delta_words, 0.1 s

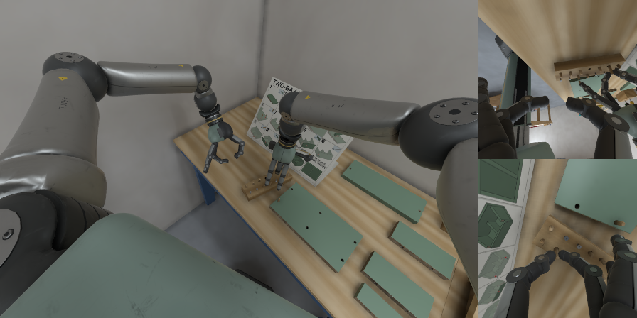R 164 573 420, 1 100 0, -42 0 -91, 3, tips 0 -11 145, 23 87 140, 0 9 147, -23 87 140. L -25 510 413, 38 76 -52, 91 -21 36, 24, tips 0 22 129, 23 -102 129, 0 -20 131, -23 -103 129. Base. Camera 637, 0 77 64, 100 0 0

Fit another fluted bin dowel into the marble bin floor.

R right 3 up 19 near 4 cw 1 close 3t500505498i500496502m500493497r500496502 L right 0 tipaway 0t500500500i500500500m500500500r500499499 B500500500
